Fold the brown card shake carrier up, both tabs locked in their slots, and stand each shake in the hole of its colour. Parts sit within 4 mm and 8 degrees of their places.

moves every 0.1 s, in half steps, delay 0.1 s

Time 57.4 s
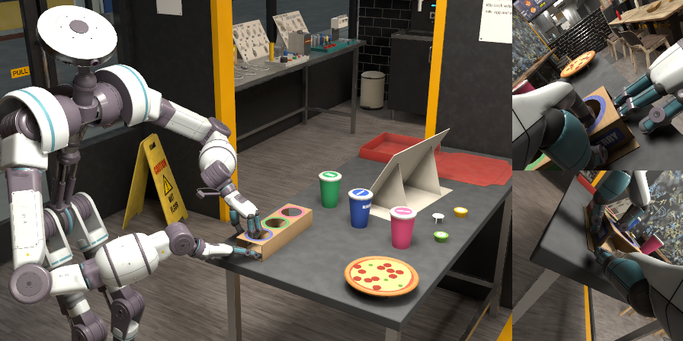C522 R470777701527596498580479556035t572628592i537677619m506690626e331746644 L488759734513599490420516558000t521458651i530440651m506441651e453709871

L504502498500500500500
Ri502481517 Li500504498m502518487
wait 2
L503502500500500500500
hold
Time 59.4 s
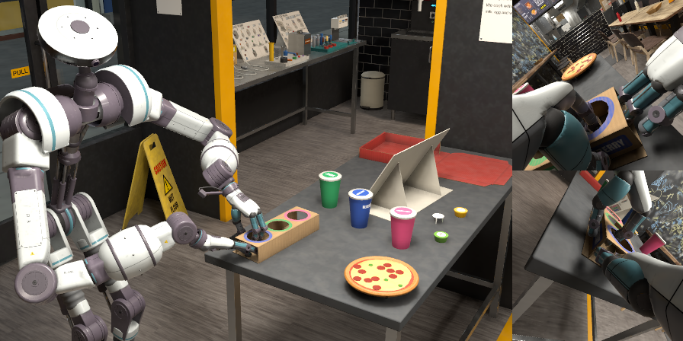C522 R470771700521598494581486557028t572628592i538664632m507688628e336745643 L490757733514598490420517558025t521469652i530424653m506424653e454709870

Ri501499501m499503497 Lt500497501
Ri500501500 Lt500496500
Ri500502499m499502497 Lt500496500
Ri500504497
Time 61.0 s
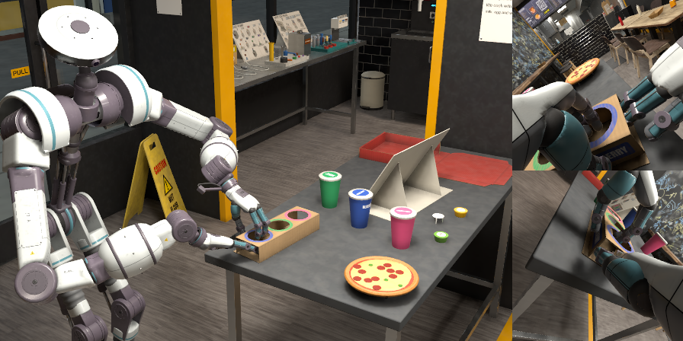C522 R469770699520598493581488558035t572628592i537677619m507689626e336743641 L490751732517598488421521558048t521476653i530408654m506407654e455708871

R465470453 L509426512481492483500t500512500i500489500m500489500e492472530
R467456457 L521436519480484487500t500512500i500489500m500489500e492474527
R478434463500502500500 L537452524479476494500t500512500i500489500m500489500e490484520
R484420468500504500500 L548466527479470501500t501512500i500489500m500489500e489496514
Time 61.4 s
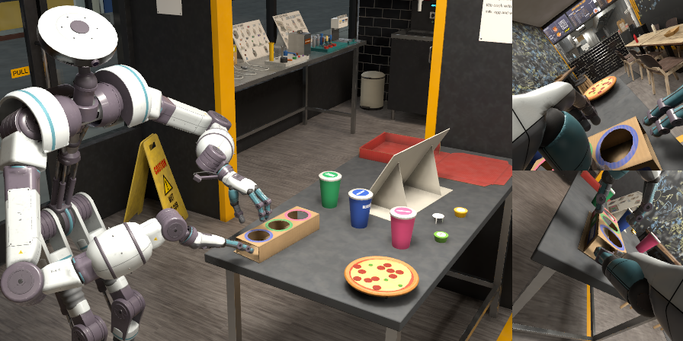C522 R462763691521598493581487558035t572628592i537677619m507689626e329739634 L492736734529593478421537550076t521490653i530394654m506394654e453703876

R484418455501512496500 L554474531479466504500t501511500i500489500m500488500e490502507
R480428437505518491500 L557474531479466504500t500511500i500489500m500488500e492506504
R476436416505524486500 L560474534479466504500t500511499i500492501m500489500e492506504
R474444406507528485500 L566480536479466504500t500509498i500495500m500490500e490508503
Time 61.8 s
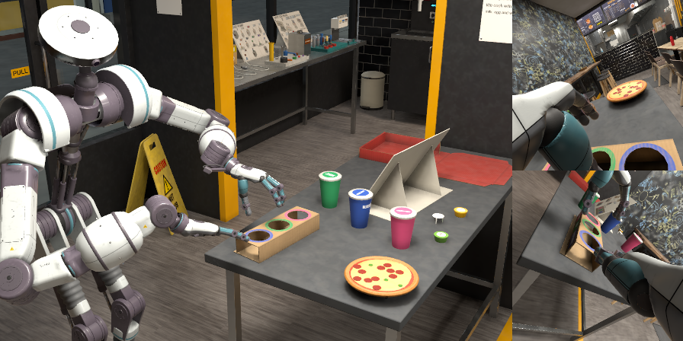C522 R459748681524597493584483552035t572628592i537677619m507689626e325733628 L503729740533590470412541525105t521505653i530379655m506379655e451702879

R474444402505530484500 L580488544479466504500i500494499m500494500e489506504
R474446402505532484500 L589498548479466504500e489508501
R476448403505532484500 L597504552479464504500t500501500e492512501
R476446403506530482500 L597500552480464503500e494516495
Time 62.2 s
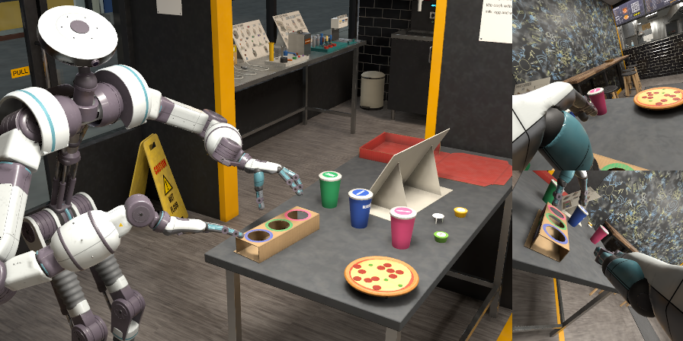C522 R453736662533594492590472533035t572628592i537677619m507689626e310729624 L518727748536586465408538498119t521513652i530371654m506370655e449702880

R474446402505530484500 L597502552480466503500e495520491
R473446401505530484500 L595502550480466503500e495528484
R474446402505532484500 L597502552479466504500e497534478
R476448403503532482500 L597500552479464504500e502536471
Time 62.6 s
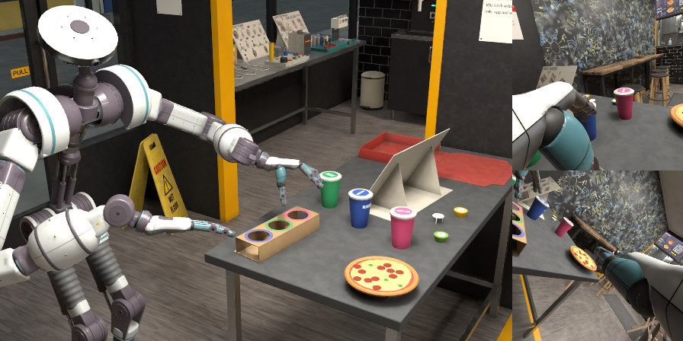C522 R449724642541590489591460511035t572628592i537677619m507689626e297725623 L538727758542582461410533471119t521514652i530370653m506370655e448705879

R476446403503530482500 L597502552479464504500e506536466
R476446403505530484500 L595502550482466504500e509536462
R476446400505532484500 L595502550482466504500e513534457
R476448403505532484500 L592502548479466504500e517534452
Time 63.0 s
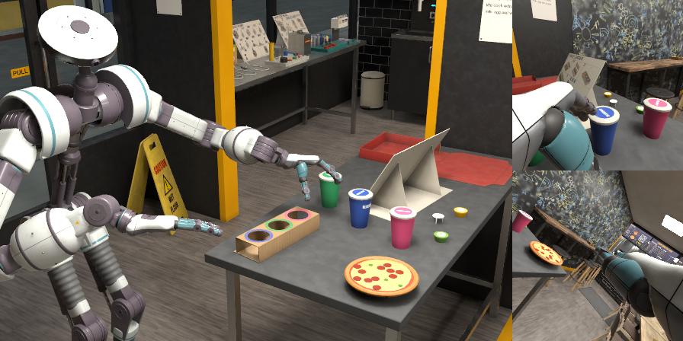C522 R444713622549586483586449490035t572628592i537677619m507689626e290724625 L558726769549578460419523447119t521514652i530370653m506370655e449712873

R478448405503530482500 L579502541479464504500e517534448
R479454413505528484500 L562504530479464504500
R482464431503524487500 L543500520480466503500
R488476453500516493500 L527502511482468504500
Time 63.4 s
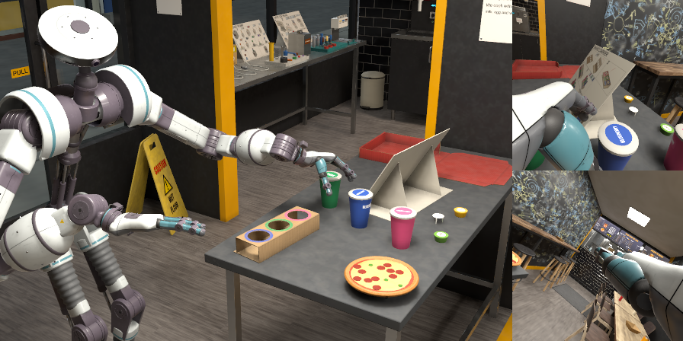C522 R439702602554581476575441471035t572628592i537677619m507689626e288727628 L574726777555574461433510426119t521514652i530370653m506370655e452718864

R495488476500508497500 L514500505488476503500
L509502502492484501500
R500502500 L504500501497492500500
L502502501499496502500
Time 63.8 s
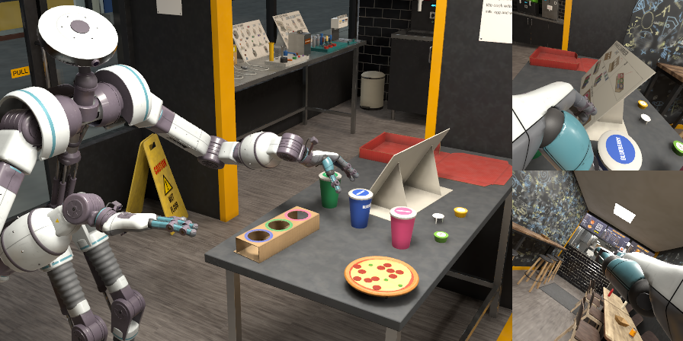C522 R438699596555579473571439465035t572628592i537677619m506689626e289728629 L578726779560571463447501415119t521514652i530370653m506370655e454724855

L500500500
hold
hold
hold
hold
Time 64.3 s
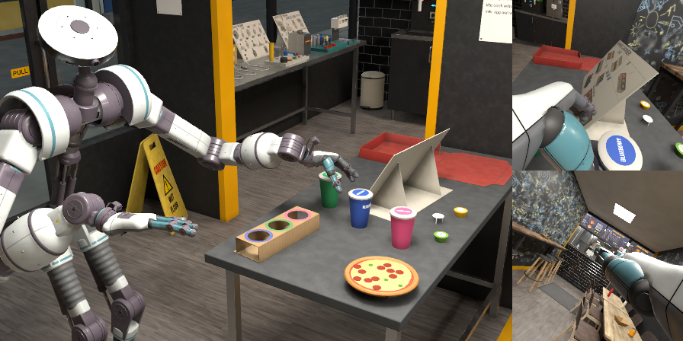C522 R438699596555579473571439465035t572628592i537677619m506689626e289729629 L579726779560571463448500415119t521514652i530370653m506370655e454724854

L501498498
hold
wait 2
L513516493t500492501i500503501m500503500
L527532485t500490501i500505501m500505500e509506479
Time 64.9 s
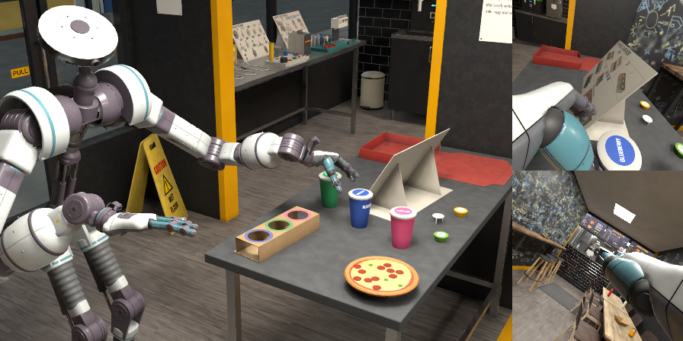C522 R438699596555579473571439465035t572628592i537677619m506689626e289729629 L579726779560571463448500415119t521514652i530370653m506370655e454724854

L538550476e513510467
L544552476t500494500i500505500m500505500e514512463
L538546476t500494500i500505500m500505500e511512463
L529534482t500493500i500505500m500505500
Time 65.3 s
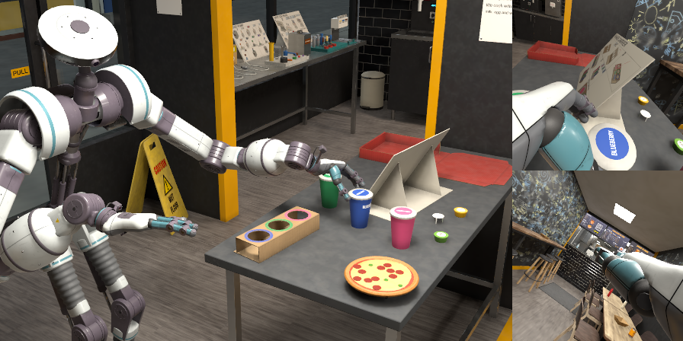C522 R438699596555579473571439465035t572628592i537677619m506689626e290729629 L586735775560571463448500415107t522503653i530376655m506375655e457726848

L517520491t500493500i500505500m500505500
L509514495t500492500i500505500m500505500
Lt500493500i500505500m500505500
Lt500494500i500505500m500505500
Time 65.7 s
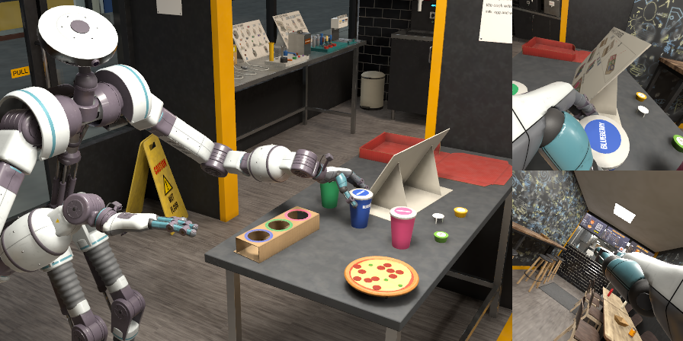C522 R438699596555579473571439465035t572628592i537677619m506689626e289729629 L590740773560571463448500415092t522495653i530383655m506381655e458727843

Lt500499500i500505500m500505500
Li500505500m500505500
Li500505500m500505500
Li500505500m500505500
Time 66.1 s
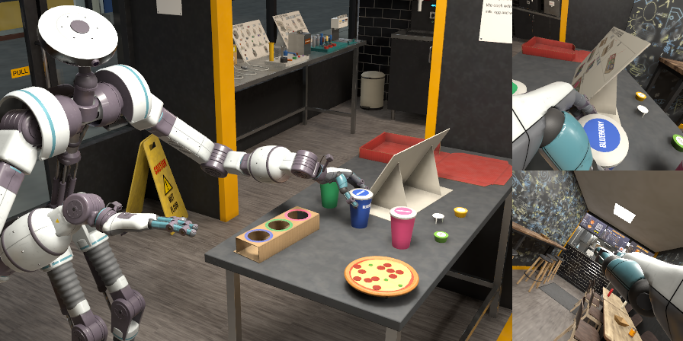C522 R438699596555579473571439465035t572628592i537677619m506689626e289729629 L590740772560571463448500415083t521492653i530389655m506388655e458727843

Li500505500m500505500
Li500505500m500505500
Li500501500m500505500
Li500499500m500505500
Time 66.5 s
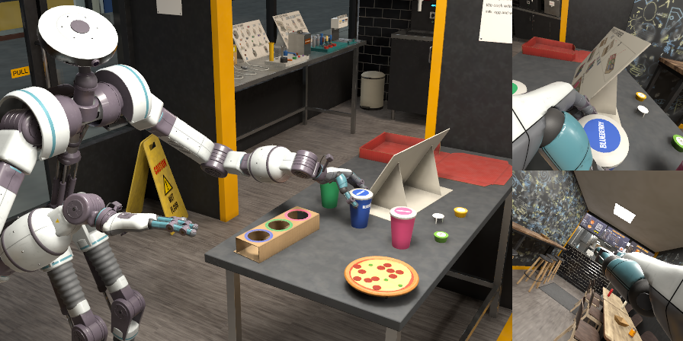C522 R438699596555579473571439465035t572628592i537677619m506689626e289729629 L590740772560571463448500415079t521493653i530394655m506394655e458727843

Li500499500m500505500
Lt500494501i500503500m500501500
Lt500487500i500508500m500503499
Lt501480500i500512500m500505499
Lt501481499i500512500m500506499
L502496501t501481499i500512499m500507499
L502488501
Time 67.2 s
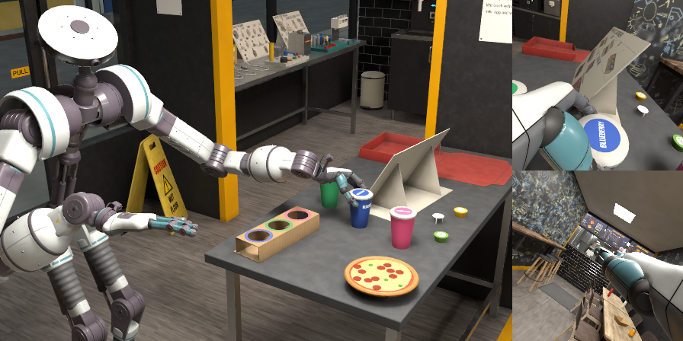C522 R438699596555579473571439465035t572628592i537677619m506689626e289729629 L590740772560571463448500415075t521490653i530395655m506396655e458727843

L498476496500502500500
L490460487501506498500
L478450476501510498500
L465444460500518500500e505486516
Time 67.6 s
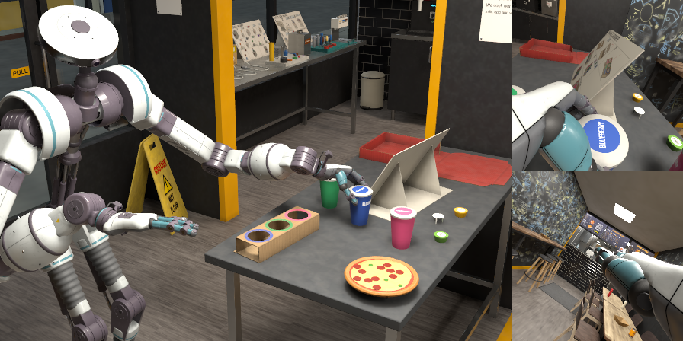C522 R438699596555579473571439465035t572628592i537677619m506689626e290729629 L589735771559571462446501416074t520490653i530395654m506396654e459727843

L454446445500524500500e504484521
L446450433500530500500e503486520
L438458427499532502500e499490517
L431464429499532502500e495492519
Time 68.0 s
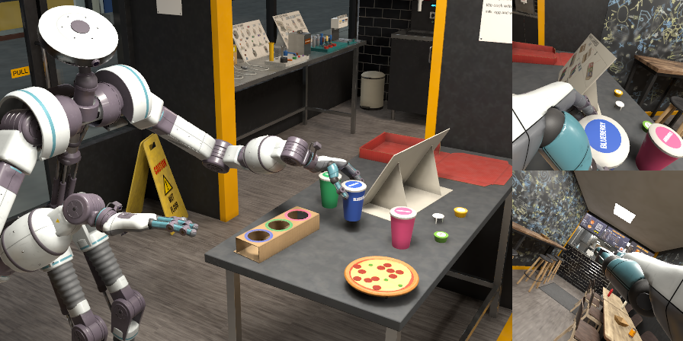C522 R438699596555579473571439465035t572628592i537677619m506689626e289729629 L579725759552571453432501426072t520489653i530395654m506399654e459724846

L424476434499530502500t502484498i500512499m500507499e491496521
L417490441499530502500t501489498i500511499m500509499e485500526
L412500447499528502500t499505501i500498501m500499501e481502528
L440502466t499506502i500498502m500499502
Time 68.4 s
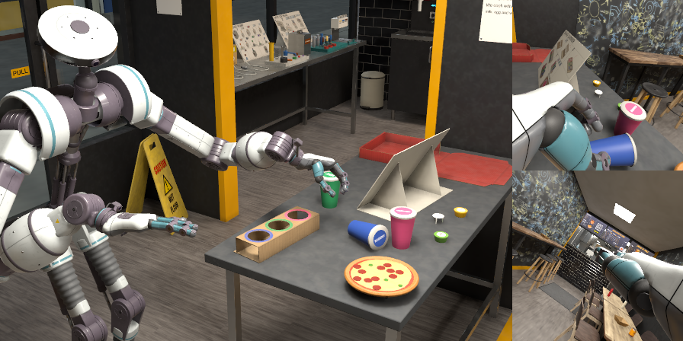C522 R438699596555579473571439465035t572628592i537677619m506689626e289729629 L563720746542571443419501442035t523466651i530413653m506409653e458723850

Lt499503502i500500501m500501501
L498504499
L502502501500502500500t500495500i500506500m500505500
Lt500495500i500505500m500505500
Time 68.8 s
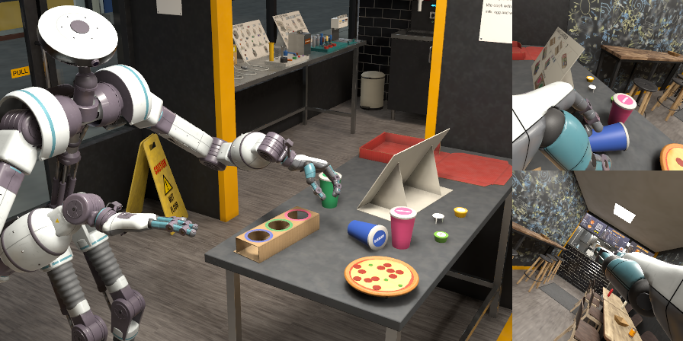C522 R438699596555579473571439465035t572628592i537677619m506689626e289729629 L558720743539571441416500445040t522470653i530412654m506409654e456724852

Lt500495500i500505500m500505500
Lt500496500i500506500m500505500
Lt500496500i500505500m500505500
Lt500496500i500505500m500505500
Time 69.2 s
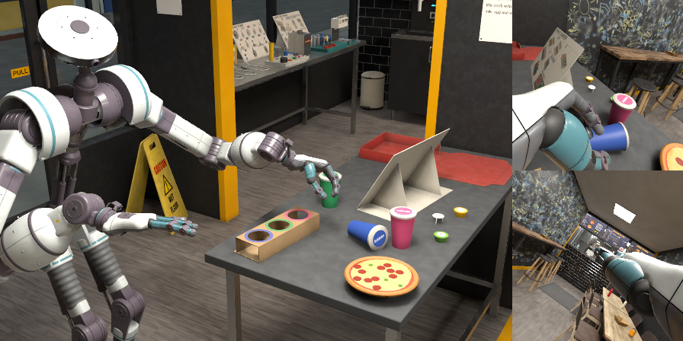C522 R438699596555579473571439465035t572628592i537677619m506689626e289729629 L557720743539571441416501446028t522465653i530419655m506415654e456723852

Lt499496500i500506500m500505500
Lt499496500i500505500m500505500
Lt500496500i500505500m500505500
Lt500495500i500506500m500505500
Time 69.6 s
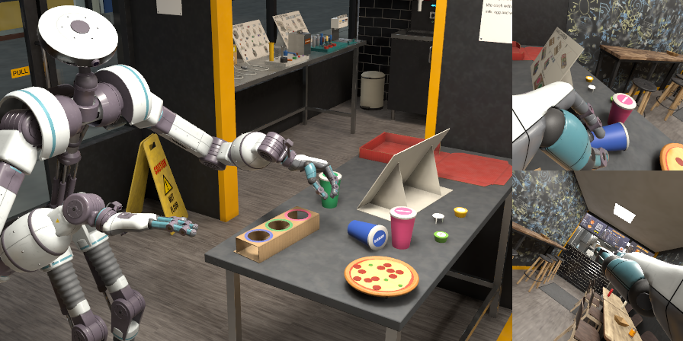C522 R438699596555579473571439465035t572628592i537677619m506689626e289729629 L557720743539571441416501446017t521460653i530425655m506421654e456723852

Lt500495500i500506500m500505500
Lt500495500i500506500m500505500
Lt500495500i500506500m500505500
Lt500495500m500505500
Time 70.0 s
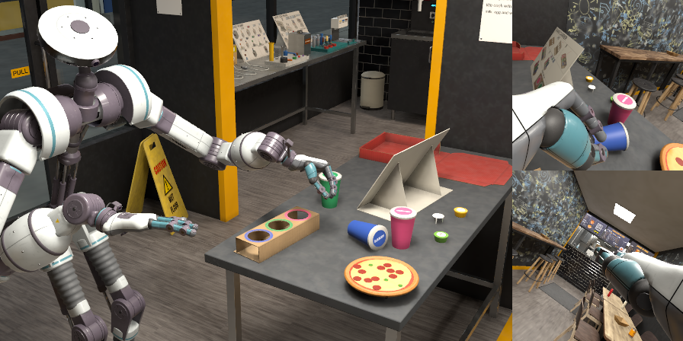C522 R438699596555579473571439465035t572628592i537677619m506689626e289729629 L557720743539571441416501446005t522455654i530432655m506427654e456723852

Lt500501500i500497500m500501500
L508500499500498500500t500506500i500490500m500496500
L518502499500496500500t500510500i500485501m500492500
L536506495500490500500t500511500i500488500m500490500
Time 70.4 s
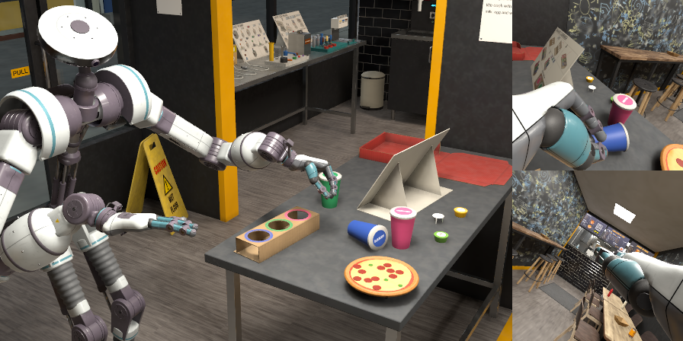C522 R438699596555579473571439465035t572628592i537677619m506689626e289729629 L558720743539571441416501445007t522456654i530429655m506427654e456724852

L555508494500484500500t500512500i500489499m500489500
L576512490502480501500t500512500i500490499m500489500e531508433
L589512490502476501500t500512500i500489500m500489500e537502422
L597512489500474500500t500511500i500489500m500489500e539500414
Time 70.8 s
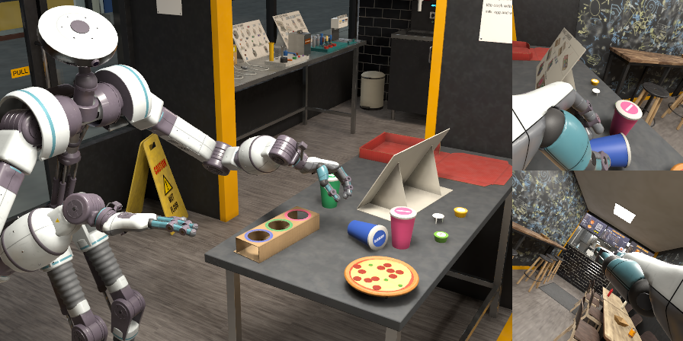C522 R438699596555579473571439465035t572628592i537677619m506689626e290729629 L571722742545571446423500437035t521470654i530414655m506414654e460725843

L598512487500472500500t500512500i500489500m500489500e540496409
L599514490501472498500t500512500i500489500m500488500e540490405
L597512489503472500500t500512500i500489500m500488500e540484405
L589512490501476498500t500512500i500489500m500489500e537480412
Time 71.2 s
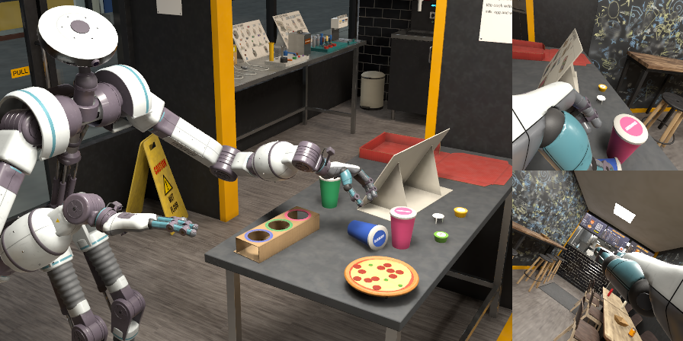C522 R438699596555579473571439465035t572628592i537677619m506689626e290729629 L592725740553572455436500423063t521484654i530400655m506400655e468724825

L576510490501478498500t500511500i500488500m500489500e531478423
L555506494501484498500t500511500i500488500m500489500
L535502497500488500500t500511500i500489500m500489500
L517504501t500512500i500489500m500489500
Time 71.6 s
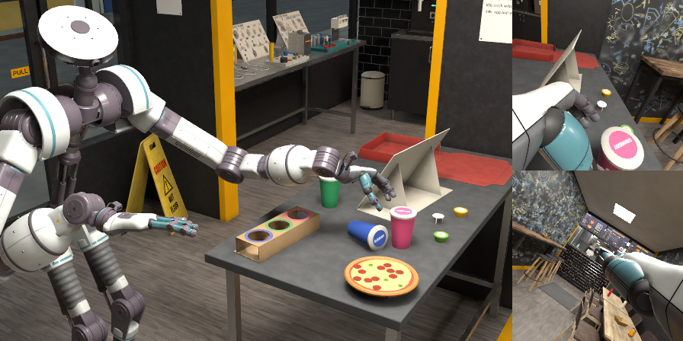C522 R438699596555579473571439465035t572628592i537677619m506689626e290729629 L606726738558572463446500416091t521497654i530386655m506386655e475720810

Lt500511499i500489500m500489500
L502500501t500510498i500494500m500489500
Li500494499
hold
